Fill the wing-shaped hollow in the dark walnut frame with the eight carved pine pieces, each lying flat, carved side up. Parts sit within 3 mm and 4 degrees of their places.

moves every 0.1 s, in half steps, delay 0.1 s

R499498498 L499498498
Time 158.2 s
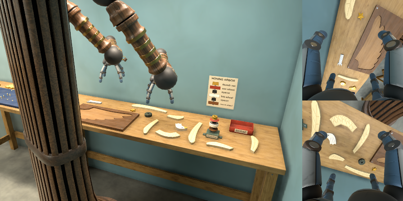C523 R516645613500600500429500571195t500390679i609500679m500609679r391500679e517581508 L425636691500600500571500429195t500610679i610500679m500390679r390500679e445571589

Li503500499r497500499
Li513500495r487500495
Li523500489r477500489
Li529500483r471500483
Li523500484r477500484
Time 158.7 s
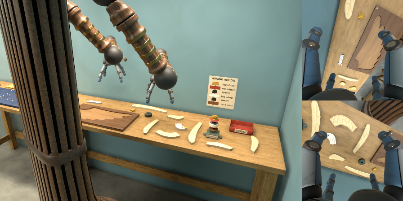C523 R516645613500600500429500571195t500390679i609500679m500609679r391500679e517581508 L425636691500600500571500429195t500610679i627500672m500390679r373500672e445571589

Li513500490r487500490
Li506500495r494500495
Li505500496
Li503500497
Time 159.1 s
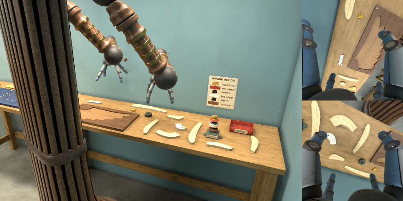C523 R516645613500600500429500571195t500390679i609500679m500609679r391500679e517581508 L425636691500600500571500429195t500610679i644500659m500390679r356500660e445571589

Le487512503
Le464530500
L496500498e449542499
Le444542503
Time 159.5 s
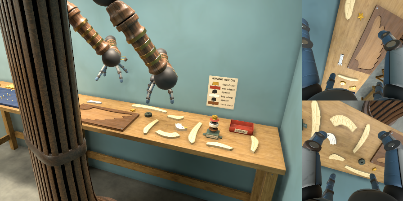C523 R516645613500600500429500571195t500390679i609500679m500609679r391500679e517581508 L425636691500600500571500429195t500610679i646500657m500390679r356500659e442574588

Le444540506
Le445536508
Le443532509
Le445530510
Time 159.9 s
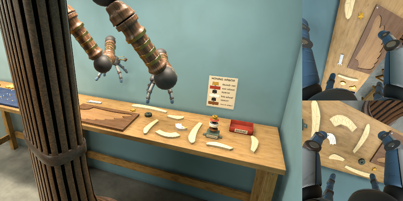C523 R516645613500600500429500571195t500390679i609500679m500609679r391500679e517581509 L425636691499600500571500429195t500610679i646500657m500390679r356500659e426585589

Le446528512
Le447524513
Le450520514
Le453518514
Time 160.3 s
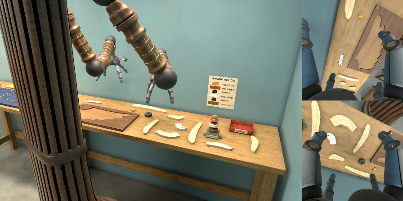C523 R516645613500600500429500571195t500390679i609500679m500609679r391500679e517581509 L425636691499600500571500429195t500610679i646500657m500390679r356500659e416590590

Le457516516
Le460514516
Le463512514
Le467508513
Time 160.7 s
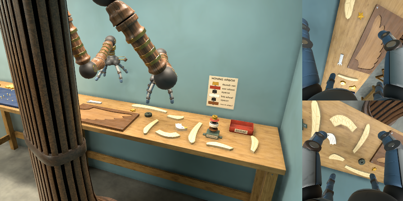C523 R516645613500600500429500571195t500390679i609500679m500609679r391500679e517581509 L425636691499600500571500429195t500610679i646500657m500390679r356500659e403595593

Le470506513
Le473506514
Le477504513
Le479504512
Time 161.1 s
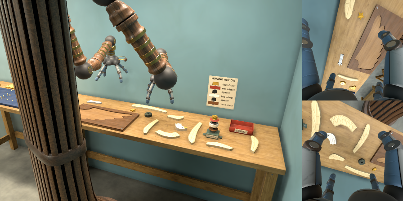C523 R516645613500600500429500571195t500390679i609500679m500609679r391500679e517581509 L425636691500600500571500429195t500610679i646500657m500390679r356500659e396596596

Le481502512
Le485502510
Le485502510
hold
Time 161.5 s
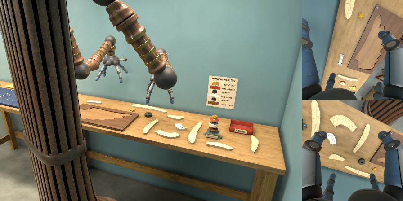C523 R516645613500600500429500571195t500390679i609500679m500609679r391500679e517581509 L425636691500600500571500429195t500610679i646500657m500390679r356500659e392597597

L498500497e489500509
Le485500510
hold
Le492500509
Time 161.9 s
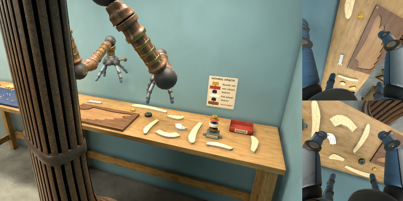C523 R516645613500600500429500571195t500390679i609500679m500609679r391500679e517581509 L425636691500600500571500429195t500610679i646500657m500390679r356500659e388597598

hold
hold
L500498497
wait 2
R502498493500502500500t500504500i496500500m500496500r504500500 Lt500495500m500505500
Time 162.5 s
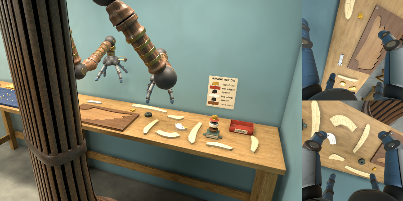C523 R516645613500600500429500571195t500390679i609500679m500609679r391500679e517581509 L425636691500600500571500429195t500610679i646500657m500390679r356500659e387597599

R510494484500504500500t500510500i490500500m500490500r510500500 Lt500490500m500510500
R527486463500510500500t500511500i489500500m500489500r511500500 Lt500488500m500512500
R545478444500516500500t500509500i489500500m500489500r511500500 Lt500490500m500511500
R565472424500520500500t500506500i489500500m500489500r511500500 Lt500493500m500511500
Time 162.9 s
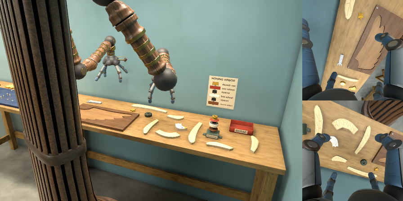C523 R521643606500600500435500576175t500402679i597500679m500597679r403500679e517582502 L425636691500600500571500429173t500597679i646500657m500403679r356500659e387597599

R578468411500524500500t500505500i489500500m500489500r511500500 Lt500495500m500511500
R583468405500528500500t500506500i489500500m500489500r511500500 Lt500495500m500511500
R583468402497528500500t500507500i489500500m500489500r511500500e502494435 Lt500494500m500511500
R583472405497528500500t500508500i489500500m500489500r511500500e506490439 Lt500493500m500511500
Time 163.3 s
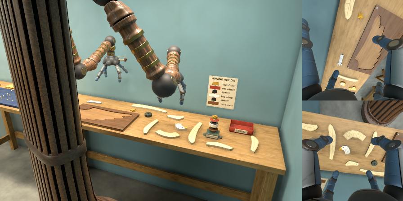C523 R537637589500600501449499586157t500409679i585500679m500585679r415500679e515583489 L425636691500600500571500429156t500590679i646500657m500415679r356500659e387597599

R583476405497526500500t500508500i496500500m500496500r504500500 Lt500492500m500504500
R583482405498526501500t500509500i496500500m500496500r504500500 Lt500492500m500504500
R583488405500528500500t500509500 Lt500492500
R583496405499528498500t500499500i495500500m500495500r505500500 Lt500503500i499500501m500503500
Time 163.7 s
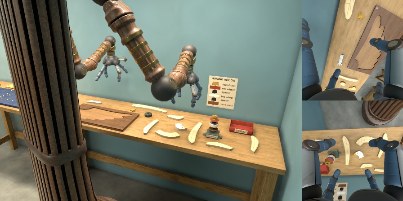C523 R555632568499600501467499595138t500420679i578500679m500578679r422500679e514582475 L425636691500600500571500429138t500581679i646500657m500423679r356500659e387597599

R583498405497528500500t500498500i499500500m500499500r501500500 Lt500499500i494500505m500509500r501500501
R583498405497528500500t500502500m500499500 Li500500501m500501500r498500498
R581498406499526498500i496500500m500496500r504500500 Lt500495500i501500499r498500498
R580498407499526498500t500502500i500500499m500501500r500500499e511482466 Lt500496500
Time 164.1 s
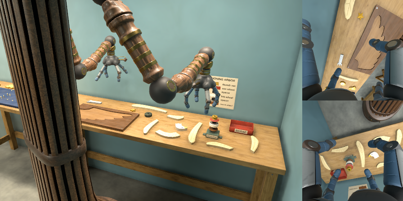C523 R576632545500600500490499600132t500423679i575500679m500575679r425500679e512580464 L425636691500600500571500429132t500578679i644500659m500426679r356500659e387597599

R577498410499526498500t500501500i498500500m500498500r502500500e517478469
R567498420499524498500t500501500i502500500m500502500r498500500 Lr497500497
R552498437499520498500 Lm500499500
R532496463499512498500
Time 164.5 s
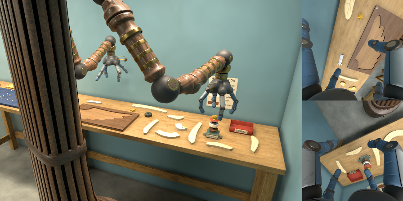C523 R592632527499600500508500600131t500424679i575500679m500575679r425500679e514576458 L425636691500600500571500429131t500576679i646500658m500425679r356500660e387597599

R515496483
R503496495
hold
R494498499
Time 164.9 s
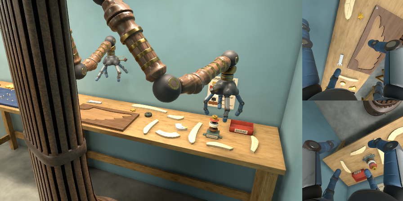C523 R594632525500600500510500599132t500424679i575500679m500575679r425500679e515575458 L425636691500600500571500429131t500576679i646500658m500425679r356500660e387597599

hold
hold
hold
R496496501
R493496501 L494500499
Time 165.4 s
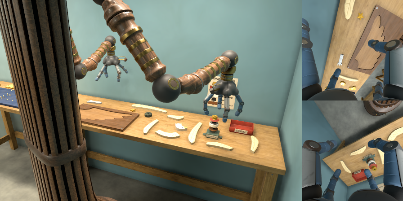C523 R594632525500600500510500599132t500424679i575500679m500575679r425500679e515575458 L425636691500600500571500429131t500576679i646500658m500425679r356500660e387597599

hold
hold
hold
R497502500 L497502500
R497514500e506514501 L497514500e501516504
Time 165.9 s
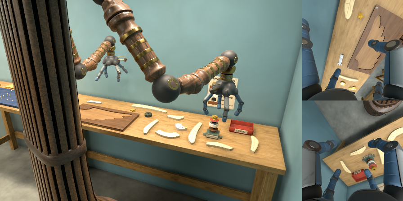C523 R594632525500600500510500599132t500424679i575500679m500575679r425500679e515575458 L425636691500600500571500429131t500576679i646500658m500425679r356500660e386597599

R497530500e506532501 L497532500e501534504
R497542500500502500500e504542502 L496546501e501544504
R498550501e501544504 L498552501e501542502
R496548501e501542504 L496548501e501540502
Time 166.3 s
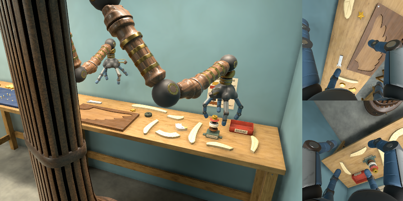C523 R594638525500600500511500599132t500424679i575500679m500575679r425500679e515581458 L425642691500600500571500429131t500576679i646500658m500425679r356500660e386604599

R494538499e501540502 L496540498e503540500
R496534498e503538500 L496538498e504540502
R497536500e504538502 L497538500e502540503
R497530500e507536502 L497532500e505538506
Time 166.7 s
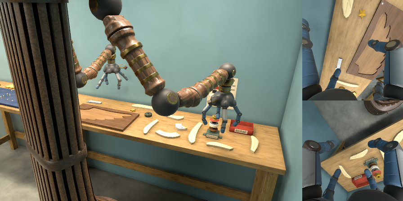C523 R594650525500600500511500599132t500424679i575500679m500575679r425500679e514593458 L425654691500600500571500429131t500576679i646500658m500425679r356500660e386615599

R497514500e507526499 L497516500e508528507
hold
hold
hold
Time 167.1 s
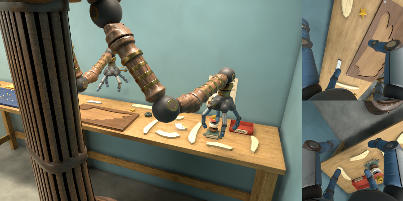C523 R594653525500600500511500599132t500424679i575500679m500575679r425500679e515597457 L425656691500600500571500429131t500576679i646500658m500425679r356500660e386619599

R496500501
Ri499500500m500499500r501500500 Lm500501500r498500498
R502502499t500506500i493500500m500494500r507500500 L500504497t500494500m500507500
R508508494t500511500i488500500m500488500r512500500 L505508493500502500500t500489500m500512500
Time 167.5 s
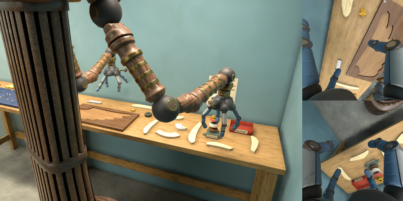C523 R594653525500600500511500599131t500424679i575500679m500575679r425500679e515596458 L425657691500600500571500429131t500576679i646500658m500425679r357500660e386619599

R524526479500504500500t500512500i488500500m500488500r512500500 L518518478500510500500t500489500m500512500r497500497
R544548463502510499500t500512500i488500500m500488500r512500500 L535532457500516500500t500488500m500512500
R568568447502512499500t500512500i488500500m500488500r512500500 L556546436500522500500t500488500m500512500
R582580436500514500500t500513500i488500500m500487500r512500500 L572556420499528498500t500487500m500512500
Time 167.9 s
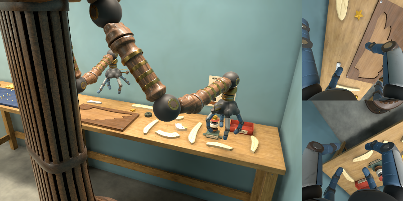C523 R600659521500600500514500599106t500437679i562500679m500563679r438500679e516596458 L429661686500600500566500425106t500563679i646500658m500437679r358500661e384619596

R582578436499514498500i493500500m500492500r507500500 L579560416500530497500t500487500m500513500
R569568446499514496500t500505499i494500499m500494499r506500499e539474518 L582562413500532497500t500495500m500504500
R547544463499510496500t500503500i497500500r503500500 L581560412499532498500t500495498i498500502m500507498r498500498
R522522480t500503499i497500499m500497499r502500499 L578554411499532498500t500496500i501500500m500504500r496500496
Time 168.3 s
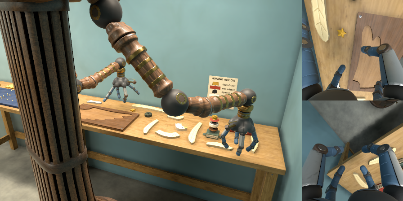C523 R617676508499600500524500597082t500450679i551500679m500551679r449500679e525590461 L447674668500600500548500412077t500548679i646500658m500451679r358500661e379620590

R507506492t500505499i494500499m500493499r506500499 L579540413500532497500t500498500m500502500r496500496
Rt500501500i498500500m500498500r502500500 L581526412500532497500t500496499i497500503m500505499r497500498
Rt500502500i497500500m500498500r503500500 L581512412499532498500t500498500i499500500m500502500r495500496
Rt500499501i501500501m500501501r499500501 L582504413499532498500t500497499m500503499r496500496
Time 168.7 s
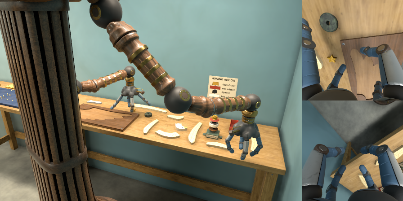C523 R620679505500600500526500597072t500454678i546500678m500546678r453500678e527589462 L465683648500600501525501403071t500545679i645500659m500454679r359500662e380620587

L583502412499532498500t500501501i503500497m500499501r497500497
Rt500499500 L582502413499532498500t500499500i504500496m500501500
L582500413499532498500t500501501m500499501
L579500413499532498500i503500497m500501500r495500496
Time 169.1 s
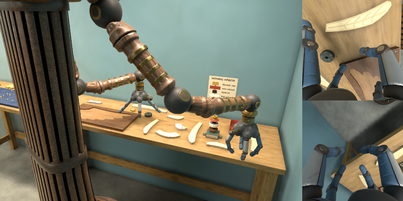C523 R621680505500600500526500597074t500453679i547500679m500547679r452500679e527589462 L486685626499600500497500400067t500543679i641500662m500456678r357500661e391619587

L581500412499532498500i503500497
L581500412499532498500i503500497r497500497
L581500412499532498500i506500495
L582502413499532498500
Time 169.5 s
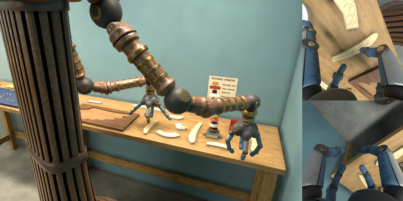C523 R620680505500600500526500597075t500453679i547500679m500547679r452500679e526589462 L504685607499600501473500404067t500544679i639500663m500457679r354500657e404616587

L580500414498532497500i507500493
L577500414498532497500i503500497
L568500424499528498500i502500498e572470482
L556498438499522498500i504500496
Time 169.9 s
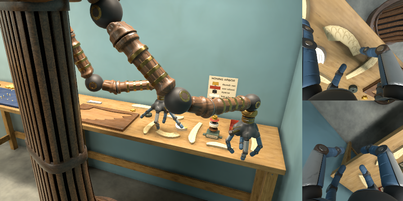C523 R621680505500600500526500597075t500453679i547500679m500547679r452500679e526589462 L522686588499600500451500413067t500544679i643500660m500457679r354500657e420610584

L536498459499514498500
L517498479499508498500
L505498493i503500498
hold
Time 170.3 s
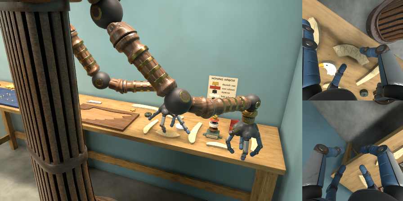C523 R621680505500600500526500597075t500453679i547500679m500547679r452500679e526590462 L530686580499600500443500418067t500544679i643500660m500457679r354500657e425607582

hold
R497498500
Lt500498500
L497508500499496498500t500497499m500502499r501500501
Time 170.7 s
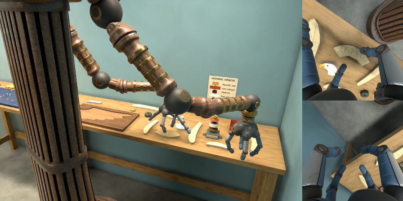C523 R620680505500600500526500597075t500453679i547500679m500547679r452500679e526590462 L530686580500600500442500418067t500544679i646500658m500457679r354500657e425607582

L496520498500492497500t500499500m500500501
L494532499502490499500t500498500m500502500
L496540498500488500500t500496499i496500504m500506499r504500504
L496536498t500499500i501500500m500501500r499500500
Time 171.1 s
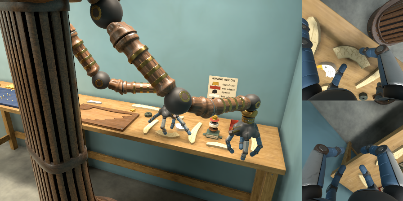C523 R620680505500600500526500597075t500453679i547500679m500547679r452500679e526590462 L530691580500600500448500415063t500541679i646500657m500458679r354500658e426607582

L497526500t500501500
L497514500500498497500i501500499m500498501
hold
L497498500500500500500i501500499
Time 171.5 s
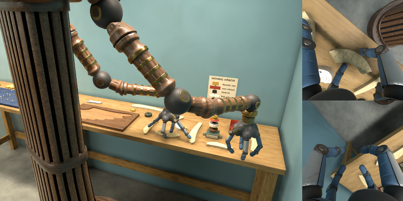C523 R621680505500600500526500597075t500453679i547500679m500547679r452500679e526590462 L530697580500600500450500413062t500541679i645500659m500459679r355500658e426607582

Lt500499500m500502500
Lt500494500m500507500
Lt500488500m500513500
Lt500488500m500513500
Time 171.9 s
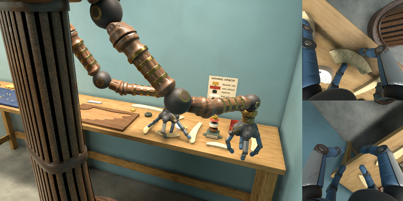C523 R620680505500600500526500597075t500453679i547500679m500547679r452500679e526590462 L530697580500600500450500413059t500539679i644500659m500461679r354500658e427606582

Lt500494500
Lt500500498i501500499m500504497r501500500
Lt500497496i496500503m500508494r505500504
Li492500506m500507495r508500507
